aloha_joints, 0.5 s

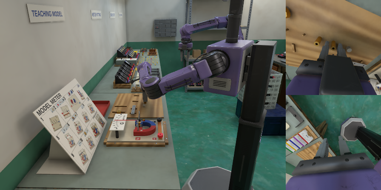R joints 157 51 34 119 -28 -93 -30, 420 -245 244, 0 0 -100, -97 -22 0, 35. L joints 61 33 112 91 -74 -117 -49, 528 131 33, 0 0 -100, -64 77 0, 30. Torso joints 728. Base. Camera -219 1217 558, 54 -77 -35, -82 -57 -2
[1.071, 0.570, 1.957, 1.582, -1.295, -2.048, -0.852, 0.32, 2.748, 0.892, 0.596, 2.082, -0.491, -1.620, -0.532, 0.37, 0.728, 0.000, 0.000, 0.000]

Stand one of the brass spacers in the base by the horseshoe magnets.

[1.068, 0.570, 1.958, 1.583, -1.299, -2.046, -0.853, 0.00, 2.748, 0.891, 0.596, 2.082, -0.491, -1.621, -0.532, 0.37, 0.728, 0.000, 0.000, 0.000]
